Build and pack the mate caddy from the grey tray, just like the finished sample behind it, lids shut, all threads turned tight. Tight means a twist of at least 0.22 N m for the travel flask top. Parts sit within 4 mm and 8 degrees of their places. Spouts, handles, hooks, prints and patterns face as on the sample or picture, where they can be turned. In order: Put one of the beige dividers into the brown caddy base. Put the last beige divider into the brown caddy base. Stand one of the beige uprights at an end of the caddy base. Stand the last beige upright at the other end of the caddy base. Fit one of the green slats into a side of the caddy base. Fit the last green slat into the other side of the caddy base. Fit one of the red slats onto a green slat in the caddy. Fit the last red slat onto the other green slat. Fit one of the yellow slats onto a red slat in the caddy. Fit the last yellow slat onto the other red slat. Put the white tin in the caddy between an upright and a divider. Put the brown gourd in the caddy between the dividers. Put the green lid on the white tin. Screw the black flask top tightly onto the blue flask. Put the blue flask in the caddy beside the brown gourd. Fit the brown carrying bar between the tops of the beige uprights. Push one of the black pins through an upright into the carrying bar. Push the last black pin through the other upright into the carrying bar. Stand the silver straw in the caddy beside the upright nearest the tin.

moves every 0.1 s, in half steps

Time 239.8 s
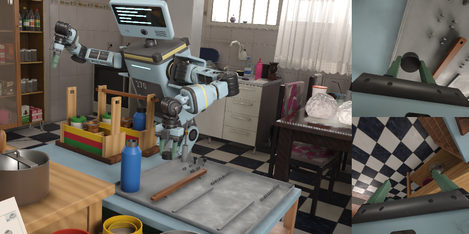C514 R332572786478597492537500407110e353558856 L501638630499600501590501456046e564563671

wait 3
B500500501
B500501502
B500501504
B500502505
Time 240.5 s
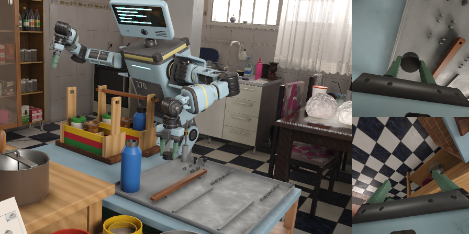C514 R333572785478597492537500407110e353558855 L502639630499600501590501457046e565563671

B501502507
B501503508
L499500498 B501503510
B501504511
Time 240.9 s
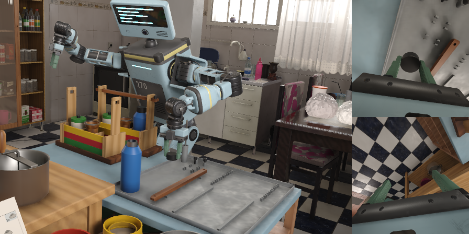C514 R333572780478597491540500408110e352558850 L507639629499600501591501459046e568563672

B501504512
B501504513
B501504514
B501505515
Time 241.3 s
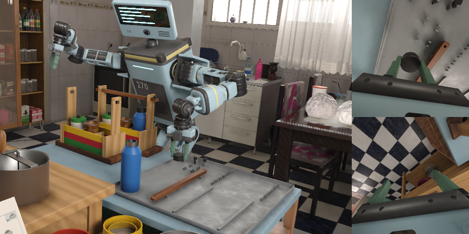C514 R335572772478597490543500410110e351558843 L515639629499600501593501462046e574563674

B501505516
B501505516
B501506517
B501506517
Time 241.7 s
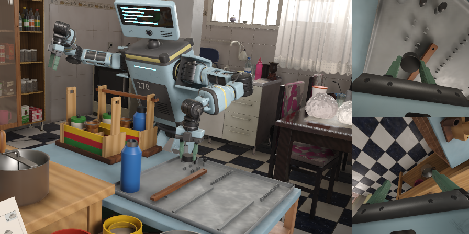C514 R337572764479597489547500412110e350558834 L523639628499600501594501466046e581563676

B502506517
B502505517
B501505518
B501506518
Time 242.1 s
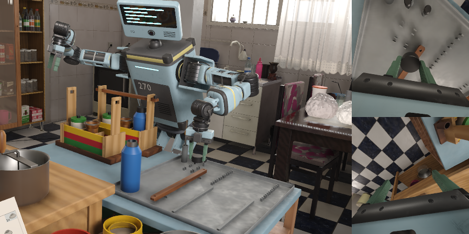C514 R341572752480597488552501415110e350558825 L534639628499600501596501472046e589563679

B501506517
B501505516
B501505516
B502505515
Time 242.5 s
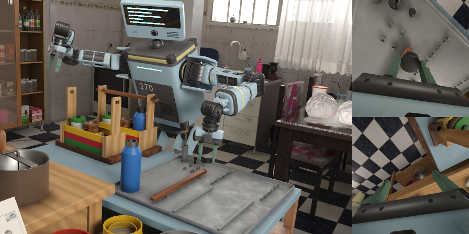C514 R345572744480597487556501417110e350558816 L543639629499600501597502477046e596563682

B501505514
B501504513
B501504512
B501504511
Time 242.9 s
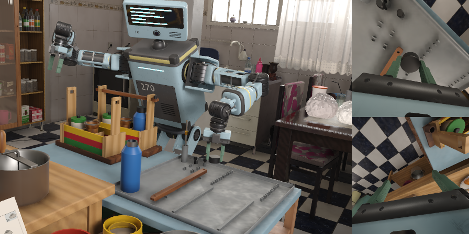C514 R348572736481597486560501420110e350558808 L551639629499600500598502481046e601563685

B501503510
B501502509
B500502507
B500502505
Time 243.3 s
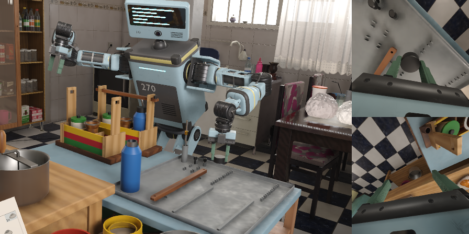C514 R350572730481597486562501422110e350558803 L557639630499600500599501484046e605563687

B500502504
hold
hold
hold
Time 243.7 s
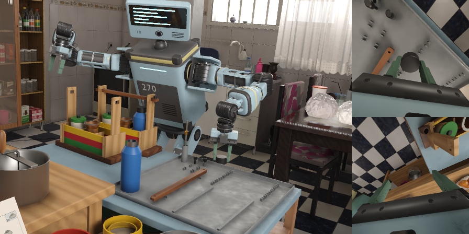C514 R351572729481597486563501422110e351558802 L559639630499600500599501485046e606563688

hold
hold
hold
hold
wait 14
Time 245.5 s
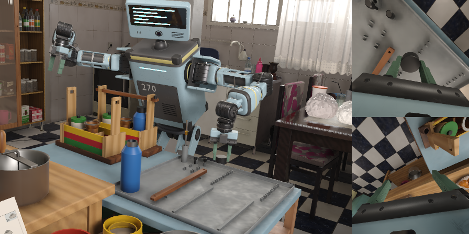C514 R351572729481597485563500422110e351558802 L558639630499600500599501484046e606563688

B500501504
B499506516
B498512532
B497517548
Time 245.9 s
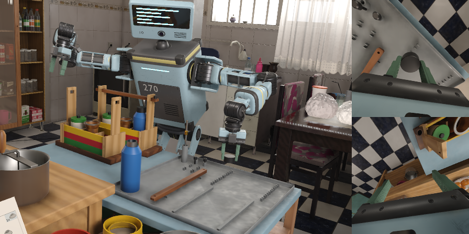C514 R358573719482597484568500426110e352558794 L571638634499600500600501491046e613563692

B496521559
B496523565
B496523566
B496521562
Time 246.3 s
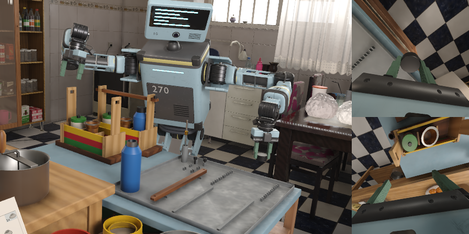C514 R384572690486597481581501441110e363558764 L610639648498600500599502511046e638563713

B496518553
B497514541
B498509525
B500504511
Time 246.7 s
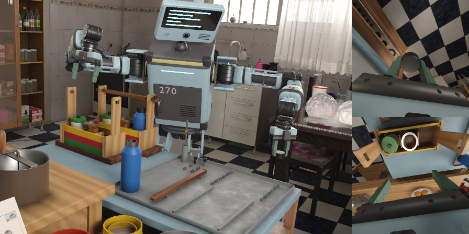C514 R400572677487597480587501450110e373558745 L629639660498600500598502521046e652563730

B503503511
B506506525
B509511543
B511515557
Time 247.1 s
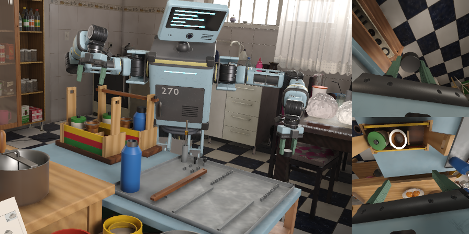C514 R413572663490597478591500458110e378558732 L642638668499600500595501530046e658563738

B513518565
B513519567
B513518564
B511516557
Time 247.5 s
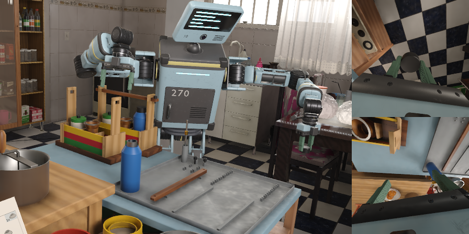C514 R446572639494597477597501477110e398558699 L670639688499600499587502549046e671563761

B509512546
B506508532
B503504515
hold
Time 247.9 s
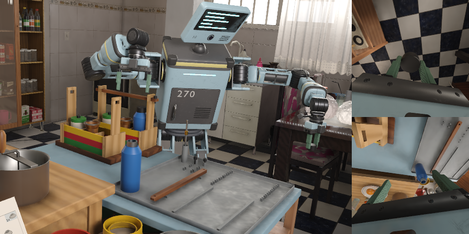C514 R460572631496597477599501485110e410558684 L680639699499600499583502556046e676563773

hold
hold
hold
hold
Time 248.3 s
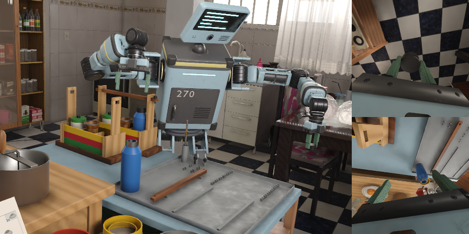C514 R459572631496597477599500485110e410558685 L679639698499600499583501555046e675563773

R512494496496502501494e503490498 L486494490500496500500
R526492492488506501500e508480494 L467484481500492500500
R548502485481510504500e515472490 L449468470500488500500
R567516480475514506500e525474480 L435458463500484500500
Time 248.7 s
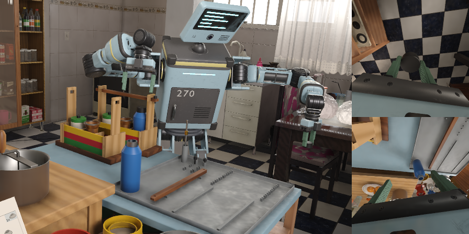C514 R467572629492594466598501479104e411554683 L671633694499600499579501561046e675562770

R573530475473516507500e532484473 L427448456500480500500
R568544472471516508500e542500466 L427444456501478502500
R561546469469516507500 L428436453500480500500
R554556469470516509500 L428438453500480500500
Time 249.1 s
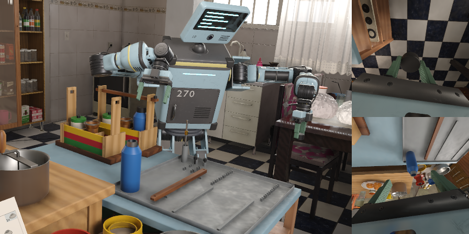C514 R482582622481583448594501467104e420553676 L655621684500600499569501573046e675558760

R544560469471516511500 L428440453501478502500
R537558469471516511500 L428436453500478503500
R529558468472516512500e551518472 L429436455498480501500
R521558468472516512500e549506476 L429438455500480500500e477460436
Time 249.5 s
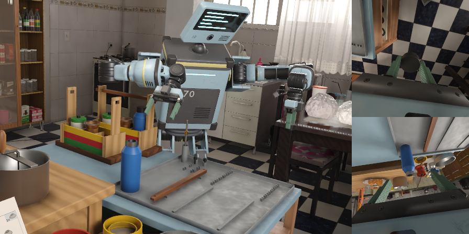C514 R489595615467568435589501455104e432558669 L639607674499600499556501583046e672552746

R513558469472516512500e550496477 L429438455500480500500e473454434
R504556468472516515500e554492479 L429436455500480500500
R496554466473516517500e555492481 L429438455500478500500
R489550466474516516500e561494482 L431436453500478500500
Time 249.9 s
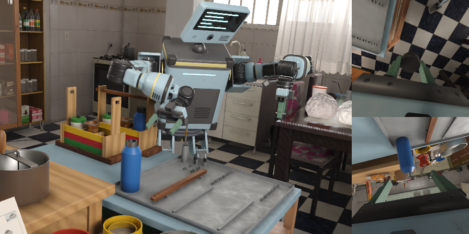C514 R490607608451549428583500444104e443557665 L624593664500600499542501591046e664542732

R480548468475516517500e556498485 L431438453500480500500
R471538466475516517500e548510488 L429438455498480501500
R464540466480514517500e536528492 L427438456498480501500
R463548465483512514500 L426440454500480500500
